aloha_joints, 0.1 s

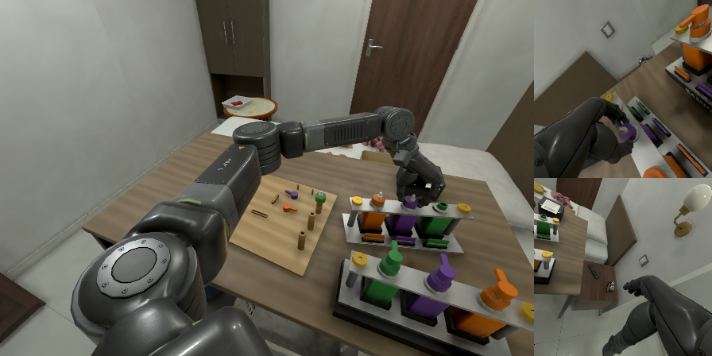R joints 15 119 15 122 107 -66 38, 366 -335 1190, 0 0 -100, 100 0 0, 96, tips 15 -12 123, 21 106 124, 4 106 125, -13 107 122, -28 104 102. L joints 87 40 -80 71 100 -62 -28, 606 198 980, 0 1 -100, -59 81 1, 25, tips 15 -28 124, 24 -69 126, 6 -66 125, -10 -41 59, -21 -39 54. Torso joints 295. Base. Head 54 37. Camera 63 70 1398, 44 65 -62, 81 -59 -3
[1.514, 0.707, -1.392, 1.235, 1.737, -1.076, -0.488, 0.26, 0.015, -0.028, 0.124, 0.024, -0.069, 0.126, 0.006, -0.066, 0.125, -0.010, -0.041, 0.059, -0.021, -0.039, 0.054, 0.254, 2.078, 0.261, 2.121, 1.876, -1.160, 0.663, 1.00, 0.015, -0.012, 0.123, 0.021, 0.106, 0.124, 0.004, 0.106, 0.125, -0.013, 0.107, 0.122, -0.028, 0.104, 0.102, 0.295, 0.000, 0.000, 0.000, 0.942, 0.647]

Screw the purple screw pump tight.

[1.491, 0.609, -1.313, 1.014, 1.900, -1.281, -0.939, 0.11, 0.014, -0.031, 0.124, 0.024, -0.065, 0.125, 0.006, -0.065, 0.125, -0.010, -0.042, 0.057, -0.021, -0.040, 0.053, 0.255, 2.079, 0.261, 2.121, 1.876, -1.161, 0.663, 1.00, 0.015, -0.012, 0.123, 0.021, 0.106, 0.124, 0.004, 0.106, 0.125, -0.013, 0.107, 0.122, -0.028, 0.104, 0.102, 0.295, 0.000, 0.000, 0.000, 0.942, 0.647]
